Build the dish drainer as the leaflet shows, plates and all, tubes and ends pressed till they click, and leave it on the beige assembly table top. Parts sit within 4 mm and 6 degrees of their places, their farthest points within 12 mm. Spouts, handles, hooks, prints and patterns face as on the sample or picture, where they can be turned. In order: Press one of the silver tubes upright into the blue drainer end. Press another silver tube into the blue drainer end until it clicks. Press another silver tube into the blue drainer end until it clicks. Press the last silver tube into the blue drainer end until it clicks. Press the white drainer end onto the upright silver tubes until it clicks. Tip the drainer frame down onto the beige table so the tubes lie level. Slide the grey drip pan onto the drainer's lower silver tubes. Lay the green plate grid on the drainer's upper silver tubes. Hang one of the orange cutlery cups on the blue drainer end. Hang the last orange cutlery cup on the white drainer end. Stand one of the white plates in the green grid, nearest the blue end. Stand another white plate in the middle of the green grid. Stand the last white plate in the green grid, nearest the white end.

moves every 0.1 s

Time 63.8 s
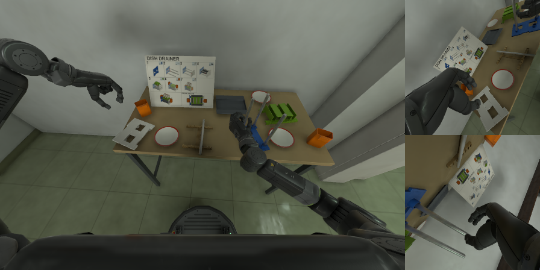C553 R548612358554503584416501554030t515524624i523569625m507569625r490540566l479539559e605613258 L417585351501600500441500419029t515475624i524431625m506431625r490460566l479461560e371567268 E500552

R507478499494502506500 L521512505500507500500t500498500i500501500m500501500r499500500l501500500
R510468499490503509500 L532519508500511501500t501492498i499504499m500504499r500500498l500500499
R513462499488503512500e512480521 L540524510500514501500t500503501i500499500m500499501r500500501l500500501
R515462498487504513500e512477522 L544527511500515500500e519515524
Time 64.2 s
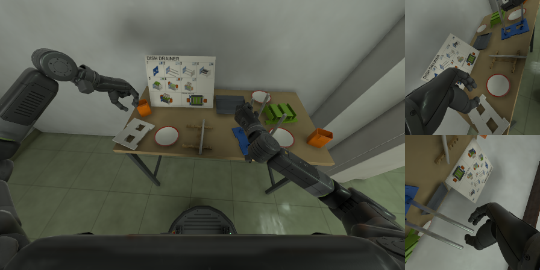C553 R552600357556522580418497558030t515524624i523569625m507569625r490540566l479539560e608607263 L430593354500600500429500429023t515472624i523433625m506433625r490460566l478461559e375571275 E500552

R516464497486504513500e511477520 L545528511500516500500r500500501
R516467497486504513500 L546527511501516500500
R517471497486504514500 L545528510501516500500
R518474497486504514500 L546528510500516500500
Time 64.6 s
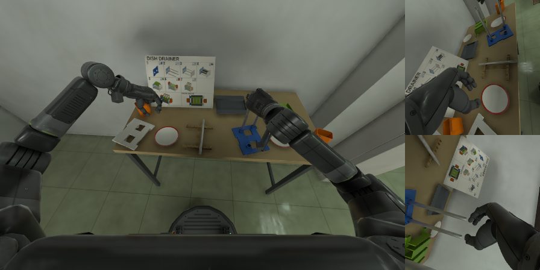C553 R559589356553548570423494563030t515524624i523569625m507569625r490540566l479539560e612598271 L448606359500600500415500447028t515475625i524432625m506432625r490460566l478461560e385578285 E500552

R518477497485504514500 L546528510500516500500
R518481497485504514500 L545527511500515500500
R518483496486504514500 L544527511501516500500
R518486496486504513500 L544527510501516500500
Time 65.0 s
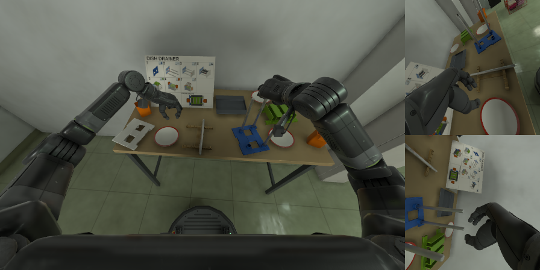C553 R566582354545570555428493569030t515524624i523569625m507569625r490540566l479539560e615591275 L466617364500600500405500468028t515475625i524432625m506432626r490460566l478461560e399584295 E500552

R519489497486504513500 L544527510501516500500
R519491497486504514500 L545528510500515500500
R519494497486504514500 L545527510500515499500
R518496497486504513500 L543526510501515499500
